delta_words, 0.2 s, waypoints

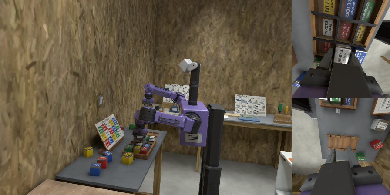R 34 462 2077, 0 100 0, -100 0 -5, 37. L -17 620 1699, 1 100 0, 97 -1 -23, 54. Base. Camera 682, 1 16 99, 100 -5 0

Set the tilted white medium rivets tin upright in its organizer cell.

R right 1 up 1 tipaway 0 L right 3 up 10 near 1 tipaway 0 open 1 B500500500
